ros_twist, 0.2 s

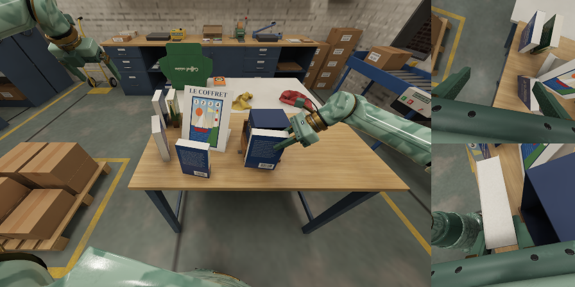R 544 -114 198, -6 65 -76, 100 9 0, 34. L 557 535 371, 37 11 -92, 30 -95 0, 110. Base. Head 13 46. Camera 125 18 581, 68 15 -72, 22 -98 0

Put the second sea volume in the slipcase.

right_twist: {linear: {x: -0.031, y: 0.098, z: 0.177}, angular: {x: 0.11, y: -0.01, z: -0.71}}
right_gripper: {position: 0.024}
left_twist: {linear: {x: 0.000, y: 0.000, z: 0.000}, angular: {x: 0.00, y: 0.00, z: 0.00}}
left_gripper: {position: 0.110}
cmd_vel: {linear: {x: 0.000, y: 0.000}, angular: {z: 0.00}}
head: {pan: 0.00, tilt: 0.00}
